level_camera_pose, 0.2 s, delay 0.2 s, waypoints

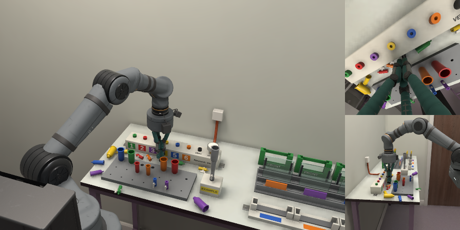R -34 786 1040, 0 100 0, 99 0 -12, 2. Base. Camera 1641, 1 50 87, 100 -2 0
R492697510500600500599500488002 B500500500

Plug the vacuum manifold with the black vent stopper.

R492698510500600500599500488001
